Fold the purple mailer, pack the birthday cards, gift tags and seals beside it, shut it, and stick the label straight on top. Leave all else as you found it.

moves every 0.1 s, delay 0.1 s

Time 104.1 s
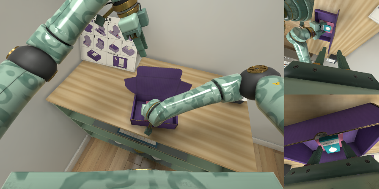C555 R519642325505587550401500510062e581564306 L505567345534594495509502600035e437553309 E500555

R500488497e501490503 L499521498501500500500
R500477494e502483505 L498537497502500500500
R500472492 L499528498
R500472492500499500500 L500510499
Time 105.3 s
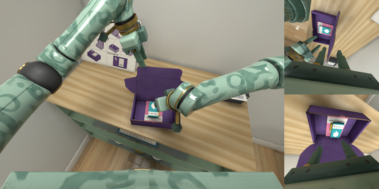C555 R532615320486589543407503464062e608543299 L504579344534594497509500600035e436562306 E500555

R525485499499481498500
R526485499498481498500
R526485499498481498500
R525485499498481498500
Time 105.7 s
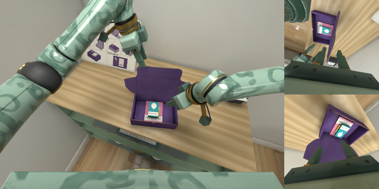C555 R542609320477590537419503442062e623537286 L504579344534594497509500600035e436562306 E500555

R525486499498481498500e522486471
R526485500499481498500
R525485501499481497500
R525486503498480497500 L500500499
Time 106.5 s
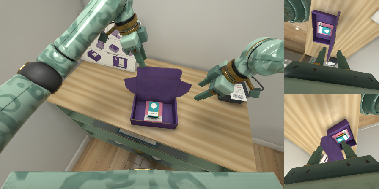C555 R561598326466593515463502407062e632531274 L504579344534594497509500600035e436562306 E500555

R499500528498481498500
R498500526499482498500
R498500516500489499500
hold
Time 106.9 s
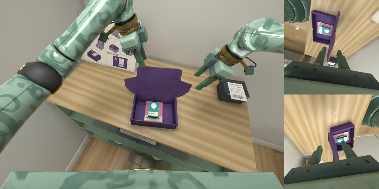C555 R560598337465594504489500401062e626531283 L504579344534594497509500600035e436562306 E500555

hold
hold
R498508500500500500469 L502506500500500500497
R494518500 L505516500
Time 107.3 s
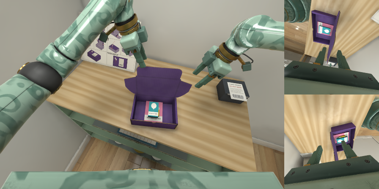C555 R560598338465594504489500401062e625531284 L504579344534594497509500600035e436563306 E500555

R489531500 L511532498499501500500
R486537501e489513514 L515541497
R490526501 L511529498
L504510499
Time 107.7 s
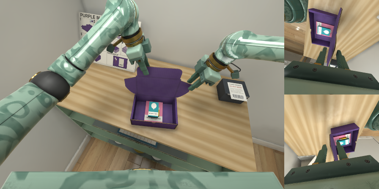C555 R555612338466594503490499401031e622535288 L509593343534594496510501600032e441571302 E500555

L500500499
hold
hold
hold
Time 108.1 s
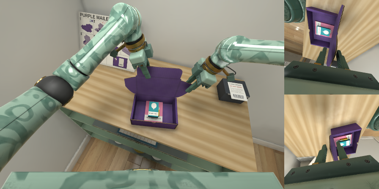C555 R555612338466594503490500401031e622536288 L509593344534594496510501600032e441572302 E500555

R500500499500500500468 L500499500500500500468
L500499499
hold
hold
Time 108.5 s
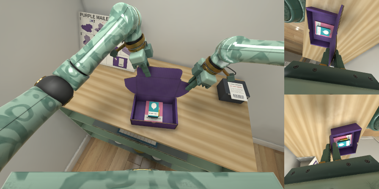C555 R555612338466594503490500401002e622536288 L509593344534594496510501600002e441572302 E500555

L500500499505500500500e500507495
L500500498512500499500
L500500496517500498500
L499500496519500498500
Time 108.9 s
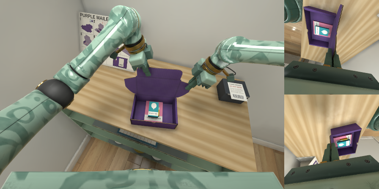C555 R555612338466594503490500401002e622536288 L509594343535593507509489599002e439578299 E500555

L500501496520500498500
L500501496520500498500
L500501496519500498500e494524480
L500501497519500498500
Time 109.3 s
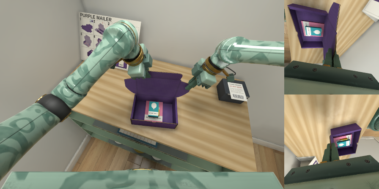C555 R555612338466594504490501401002e622536288 L509594342537586534508461592002e436587292 E500555

L500502497520501498500
L500502497520501497500
L500502497519500497500
L500503497519500498500
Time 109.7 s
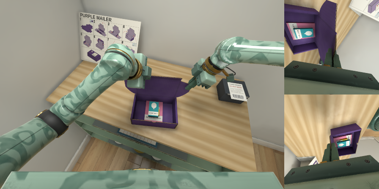C555 R555612338466594504490501401002e622536288 L509595341539572557507436576002e431595283 E500555

L500502498515500498500
hold
L500501499
hold
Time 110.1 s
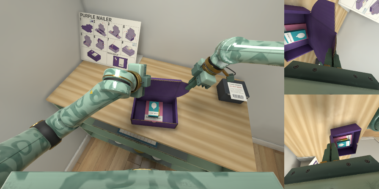C555 R555612338466594504490501401002e622536288 L509596340540561568506424565002e428598279 E500555

hold
L500501500500501500532
hold
hold
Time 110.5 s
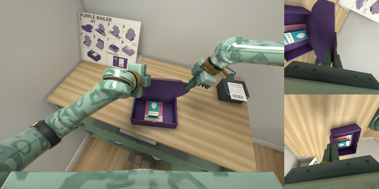C555 R555612338466594504490500401002e622536288 L509596340541561568507424565035e428598279 E500555

hold
L499499499496499500500
L498496499489499501500
L494485494483500502500
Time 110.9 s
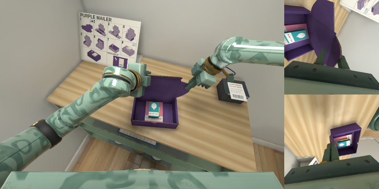C555 R555612338466594504490500401002e622536288 L509595340540566563506429570034e430597281 E500555

L487469485481501502500
L476468484481501502500
L464482491481500503500
L457496499480500503500
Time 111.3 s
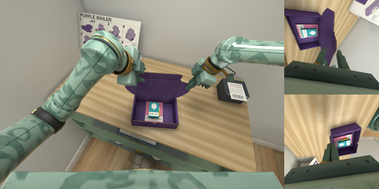C555 R555612338466594504489500401002e621536288 L499585335538582543508451587034e427588290 E500555

L455502503480500502500
L461509508480500502500e474482504
L472520516480500503500e491490504
L484528522480500503500
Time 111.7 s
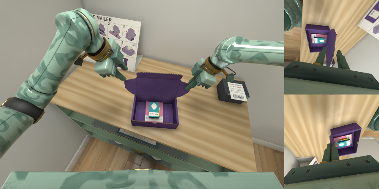C555 R555612338466594503490500401002e622536288 L482591340536593513509483598034e417580292 E500555

L494532526480500503500
L499526520485500502500
L501512509
hold
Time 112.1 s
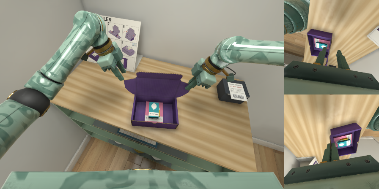C555 R555612338466594503490499401002e622536288 L481600346534594495510501600034e423578295 E500555

L500499500
hold
L500500500
L501503497501499500500
L503510493502498500500
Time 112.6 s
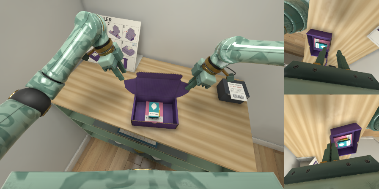C555 R555612338466594503490500401002e622536288 L482600346534594497509500600034e423578295 E500555

L506520493502498500500e505520488
L511529496502498500500e513524486
L511527498
L505514499500500500500
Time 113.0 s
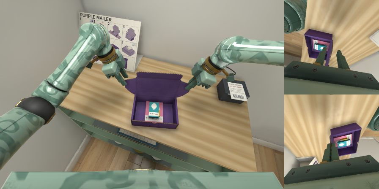C555 R555612338466594503490500401002e622536288 L485611344534594500507498600034e426586290 E500555

hold
hold
hold
hold
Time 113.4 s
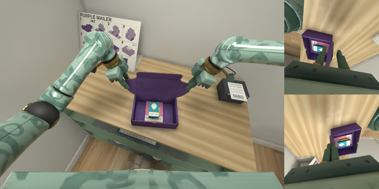C555 R555612338466594503490500401002e622536288 L486612344534594500507498600034e427587290 E500555

L500499500500500500466
hold
hold
hold
R500499499500501500500 L500500499500499500500
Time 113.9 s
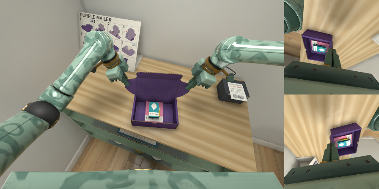C555 R555612338466594503490500401002e622536288 L485611344534594500507498600002e427587290 E500555

R500499497501506500500 L500500496500493500500
R499500494503512500500 L500500494501486500500
R498499492503516500500 L501500493501482499500
R498499492501517501500 L501500493500481499500
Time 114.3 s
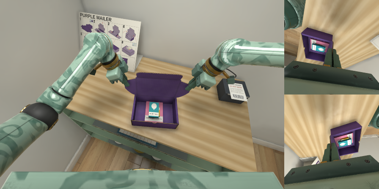C555 R555612336467594511474503403002e624535286 L486611342534594507489496599002e424589287 E500555

R497500494501518501500 L501500494500482499500e497507492
R497500495501518501500 L502500494500482499500e499508492
R497500495502518501500 L502500494501482499500e499507492
R496500495502518501500 L503500494501482499500e499506493
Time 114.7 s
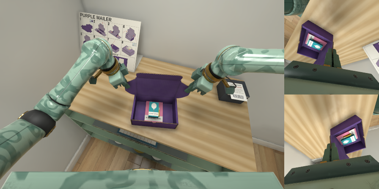C555 R554612334470593520453504412002e625534284 L486611340533593516466496594002e423592283 E500555

R496500495502518501500 L503500494501482499500e501506494
R495501496502518502500 L503501494501482499500e502506494
R495501496502518502500 L503501495501483499500e503506494
R495501496503518501500 L504501496501483498500
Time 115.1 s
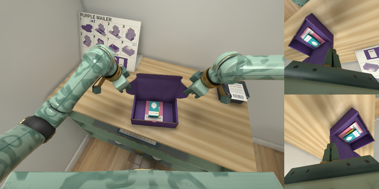C555 R552613332477592531429505430002e625534285 L487612338528592528440494579002e423595280 E500555

R494501496503518501500 L504501496502482498500
R494501497503518502500 L505501496502482498500
R494502498503517502500 L505501497503482498500
R493501499504518503500 L505501497503482498500
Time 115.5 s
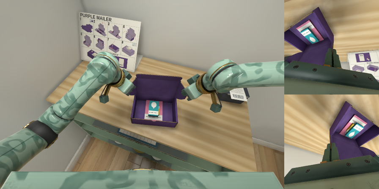C555 R550613331485590541412507452002e622537288 L489613337521590539420493560002e426598278 E500555

R493502499504518503500 L505502497503483497500
R492502499505517503500 L505502498503483497500
R492502500505517503500 L506502499504483497500
R492503500505517503500e485506514 L506502499504483496500
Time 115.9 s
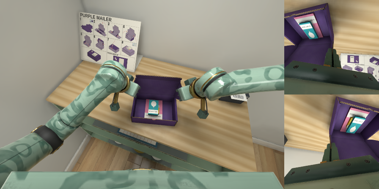C555 R548614330493587548404506474002e617540293 L491613336514587547408494539002e431602275 E500555

R493503501505517504500 L507502500504483496500
R492503501505517504500 L507502500504484496500
R492503502505517504500 L507503501505484495500
R493504503507515504500 L506504501506485495500
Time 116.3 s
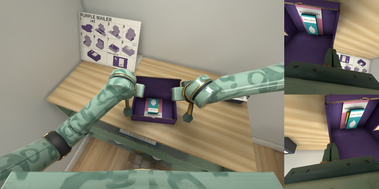C555 R545615331503583555400502501002e609544298 L493614336506583555401498513002e438605271 E500555

R494507504511509503500 L504506503510490496500
R496510506515503501500 L501509505515497497500
R497512507517500499500 L499511507517501498500
R498513508517500499500e496534494 L499512508517501499500
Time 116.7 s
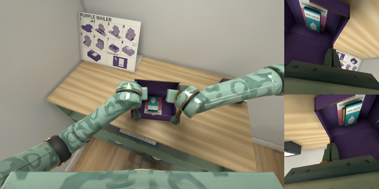C555 R543618333508572569401498513002e605553300 L494617338502572570400502501002e432605269 E500555

R498514509517499499500e497539489 L500513509517501499500
R498514509517499499500e497538487 L500514509517501499500
R498514510517499499500e495534487 L500514510517500498500
R498515511517499499500e493531488 L500515511517500498500
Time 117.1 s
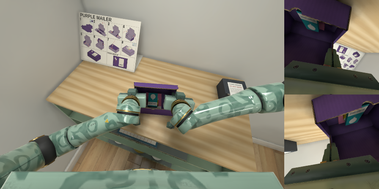C555 R543623337509551586401497513002e603569295 L494623342504551586400503502002e425604268 E500555

R498515512517500499500e491529489 L499515513517500499500
R498514512516500498500e490526489 L499515512516501499500
R499509507509499499500 L500509508509501499500
R499504502503499499500 L501504503
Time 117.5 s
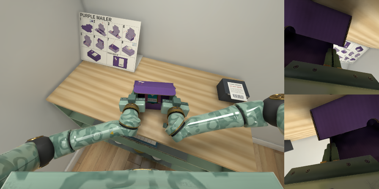C555 R542629342510528595401495512002e600579290 L493628347505527596400504504002e424604268 E500555

hold
hold
R499501500500499500540
R499501500500499500540
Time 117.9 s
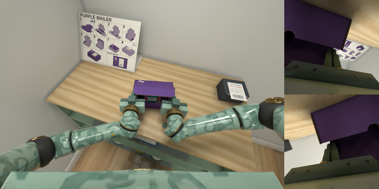C555 R542629342510527596401495512002e599579290 L493629347505526596400505503002e424604268 E500555

R499501500499499499540
R501500500499499499540
R501500500500500500540
R501500500500500500537
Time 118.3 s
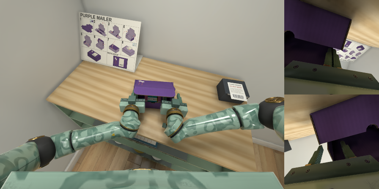C555 R542630342509528596401496511083e600579291 L493629347505526596400504504002e424604268 E500555

hold
hold
R500499496
R498493477e507515483
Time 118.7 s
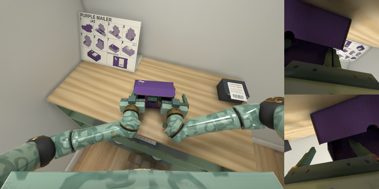C555 R542630342509528596401496511109e600579290 L493629347505527596400504504002e424604268 E500555

R499489461e514525469
R513490468
R528495487500500500500
R535498498493500500500
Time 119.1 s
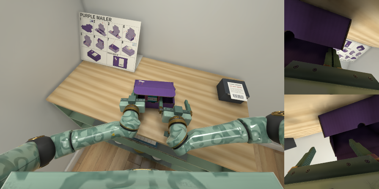C555 R545626330509528595401496511109e609583281 L493628347505527596400504504002e424604268 E500555

R535497500485499501500e534463496
R532493506481498501500
R528491515481498501500
R521488523481498502500
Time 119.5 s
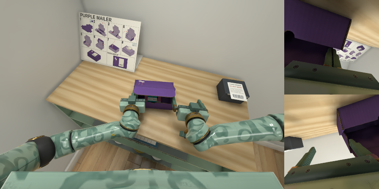C555 R560624332507548587401497510109e622566279 L493629347505527596400504504002e424604268 E500555

R513486528481497502500
R508485532480497502500
R506485532480496502500e500465512
R505484532481495502500e496467514
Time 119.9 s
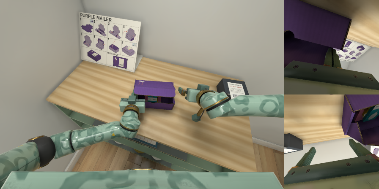C555 R565619344502571570400496507109e626550282 L493629347505527596400504504002e424604268 E500555

R502485531482495503500e491473516
R492487528482494504500e484477521
R481490524482493504500e478483525
R472495516482492505500e474490526
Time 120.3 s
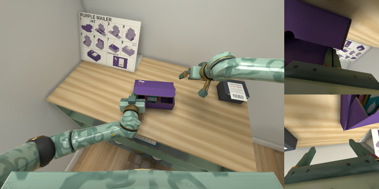C555 R562612359492588546400492499109e619540291 L493628347505527596400504504002e424604268 E500555

R467499509483491506500
R465500506486489507500
R464501505487488508500
R464501505489487509500
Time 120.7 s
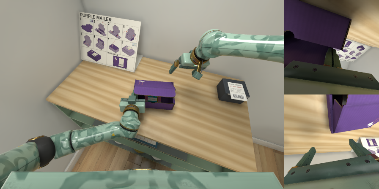C555 R550612362480595526402482488109e608540300 L493628347505526596400504504002e424604268 E500555

R464501506492486511500
R465501505495486512500
R466503505498486513500
R469510505501486513500
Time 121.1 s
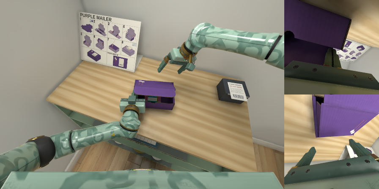C555 R534612364461592509411465472109e598547305 L493628347505527596400504504002e424604268 E500555

R475519503502488513500
R486527501502493508500
R496531499
R499525497
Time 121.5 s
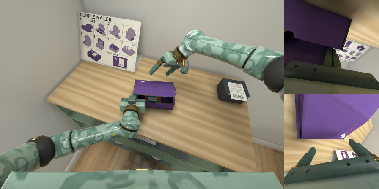C555 R525623365447585504422453459109e592558305 L493628347505527596400504504002e424604268 E500555

R500516496500500500500
R500511496
R500509496
R500505498
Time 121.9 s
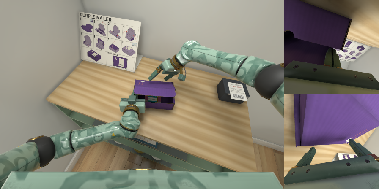C555 R525629364447585504422453459109e591561304 L493628347505527596400504504002e424604268 E500555

hold
hold
R500500499 L500501500499500500522
hold
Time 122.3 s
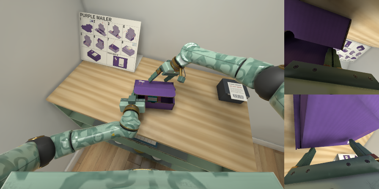C555 R525629363447585504422453459109e592562304 L494629347505527596400504504022e424604268 E500555

hold
hold
L499499499
L499498496
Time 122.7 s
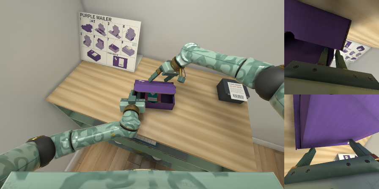C555 R525629363447585504422453459109e592562303 L493629347505527596400504504024e424604268 E500555

L499496489498500500500
L497491472492500501500e492503488
L493487457486500502500e488504481
L485488461484504499500
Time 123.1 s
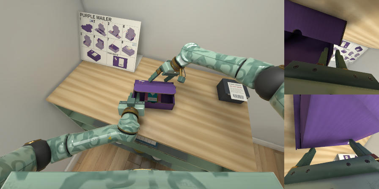C555 R525630363447585504422453459109e591562303 L492626336505538592400504504024e421605263 E500555

L483490474486508497500
L500486483488510496500
L523480486489510495500
L535477486488510495500e517501515
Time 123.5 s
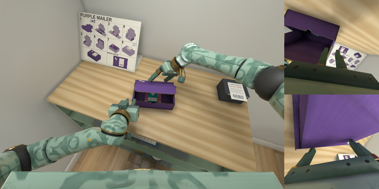C555 R525630363447585504422453459109e592562303 L493620327520554582402512516024e415603261 E500555

L536476486488510495500e522501518
L535476487488510495500e525501517
L535477488488510495500
L536477488487510495500
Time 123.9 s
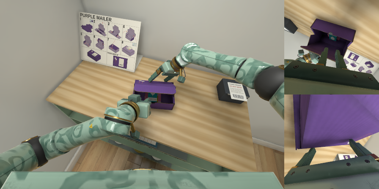C555 R525630363447585504422453459109e592562303 L511609321537566565407525528024e425604269 E500555

L537478489487509496500
L538481493488506497500e541495519
L537484497490503499500
L524490498494502500500
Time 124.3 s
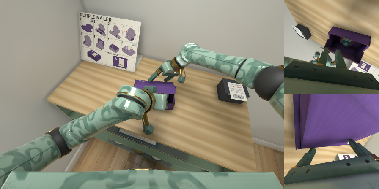C555 R525630363447585504422453459109e592562303 L525601319544574551411533531024e442602276 E500555

L509496498
hold
hold
hold
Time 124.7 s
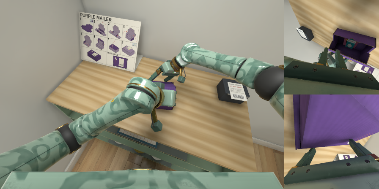C555 R525629363447585504422453459109e592562303 L527600319545575549411533531024e445601277 E500555

L500500500
L498503507500499500476
R501499499 L497510519
L498514522
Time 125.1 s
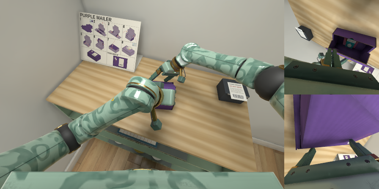C555 R526629363447585504422453459109e592562304 L526602323544575550411533530000e444601278 E500555

L501515516
L503514507
L502515501500500500500
R500501498500500500500 L500518501
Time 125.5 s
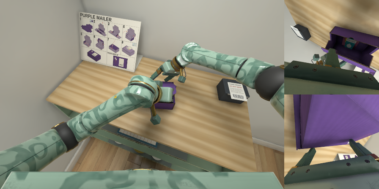C555 R526629364447585504422453459110e592562304 L527609326545575549411533530000e442601278 E500555

L500520501
R499503498 L499521502
R499505498 L499523502
R499505498 L499521504
